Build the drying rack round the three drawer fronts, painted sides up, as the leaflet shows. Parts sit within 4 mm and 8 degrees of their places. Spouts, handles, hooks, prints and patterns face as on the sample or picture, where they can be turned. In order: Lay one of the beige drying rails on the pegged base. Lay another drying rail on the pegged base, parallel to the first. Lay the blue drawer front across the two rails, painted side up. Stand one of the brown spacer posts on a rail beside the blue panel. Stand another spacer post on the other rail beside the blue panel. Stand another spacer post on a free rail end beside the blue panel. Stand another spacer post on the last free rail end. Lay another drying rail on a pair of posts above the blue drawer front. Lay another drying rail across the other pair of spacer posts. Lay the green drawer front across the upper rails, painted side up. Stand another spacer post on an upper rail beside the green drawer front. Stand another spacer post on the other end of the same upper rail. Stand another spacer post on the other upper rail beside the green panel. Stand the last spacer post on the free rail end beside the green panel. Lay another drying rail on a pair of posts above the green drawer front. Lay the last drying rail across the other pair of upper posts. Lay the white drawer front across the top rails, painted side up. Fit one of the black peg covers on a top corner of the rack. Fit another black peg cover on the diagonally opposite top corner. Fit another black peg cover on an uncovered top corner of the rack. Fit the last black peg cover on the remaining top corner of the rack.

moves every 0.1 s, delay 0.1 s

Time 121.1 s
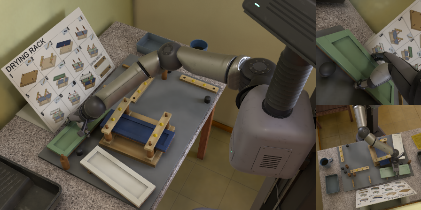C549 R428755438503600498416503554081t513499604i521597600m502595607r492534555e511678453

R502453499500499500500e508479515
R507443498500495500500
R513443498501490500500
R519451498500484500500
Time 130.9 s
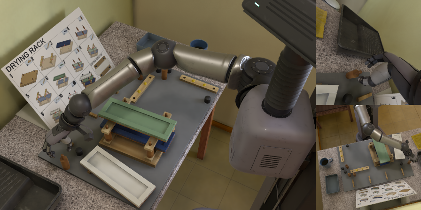C549 R421735402500600500407500464037t513515604i520564605m505564606r492533556e505668445

R501492499
R501505499
R501515499
R501518499
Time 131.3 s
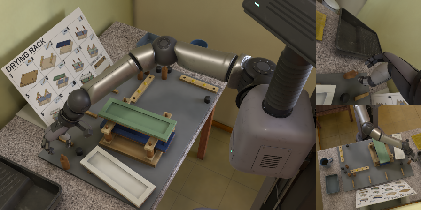C549 R421732402500600500407500464037t513515604i520564605m505564606r492533556e505666445

R501513499
hold
hold
hold
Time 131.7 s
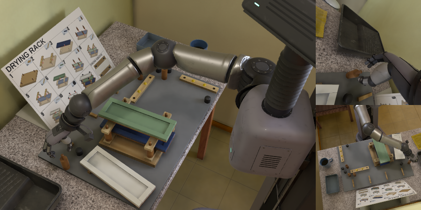C549 R421737402500600500407500464037t513515604i520564605m505564606r492533556e505669445

hold
R501506499
R501514499e501512499
R501523500
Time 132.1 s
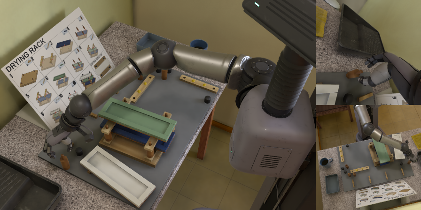C549 R421738402500600500407500464037t513515604i520564605m505564606r492533556e505669444

R500528500
R501528499
R501524499
R501516499
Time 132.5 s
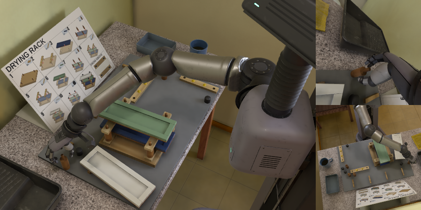C549 R421746402500600500407500464037t513515604i520564605m505564606r492533556e505674443

hold
hold
hold
hold
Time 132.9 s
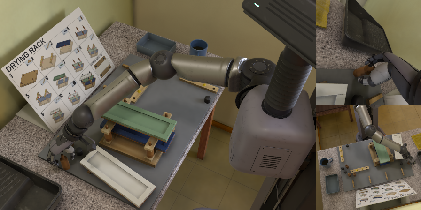C549 R421750402500600500407500464037t513515604i520564605m505564606r492533556e504677441

Rt500504500i500496500m500495500
Rt500505500i500495500m500494500
Ri500495500m500494500
Rt500504500i500495500m500494500
Rt500504500i500495500m500494500
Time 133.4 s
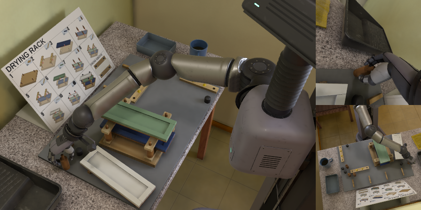C549 R421750402500600500407500464027t513519604i520559605m505558606r492533556e504677441

Rt500504500i500495500m500494500
Rt500499500i500495500m500499499
Ri500495500m500500499
Rt500506499i500498500m500496499
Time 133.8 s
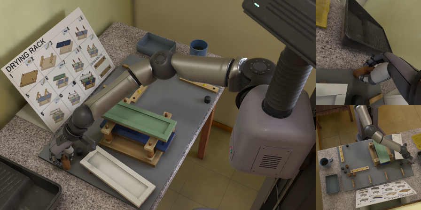C549 R421750402500600500407500464022t513519605i520553606m505554606r492533556e504677441

Rt501517496i499496498m500492497r500500498
R501498499
R501492500t502517495i499494497m500491496r500500497
R502484501t502517495i499493498
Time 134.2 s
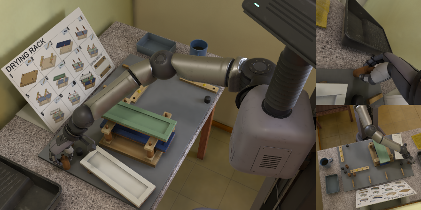C549 R421749402500600500407500464019t513522604i520553605m505553605r492533554e504677441

R509472506r500500498
R518463511r500500498
R530459519499500501500r500500498e521470544
R539459525
